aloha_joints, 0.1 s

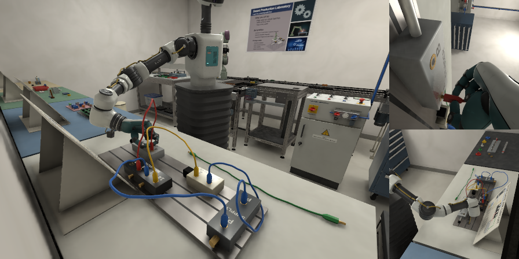R joints 6 63 64 131 -79 -156, 428 -492 67, 79 25 -55, -24 97 10, 1, tips 14 36 107, 18 58 109, 6 46 63, -10 43 56, -22 42 51. Torso joints 434. Base. Camera 1033 -638 385, -81 44 -38, 47 88 0
[0.106, 1.102, 1.118, 2.289, -1.386, -2.721, 0.01, 0.014, 0.036, 0.107, 0.018, 0.058, 0.109, 0.006, 0.046, 0.063, -0.010, 0.043, 0.056, -0.022, 0.042, 0.051, 0.434, 0.000, 0.000, 0.000]

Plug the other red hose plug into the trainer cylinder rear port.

[0.176, 1.048, 1.021, 2.247, -1.463, -2.711, 0.00, 0.022, 0.062, 0.087, 0.025, 0.031, 0.087, 0.006, 0.046, 0.063, -0.011, 0.043, 0.056, -0.022, 0.042, 0.050, 0.434, 0.000, 0.000, 0.000]
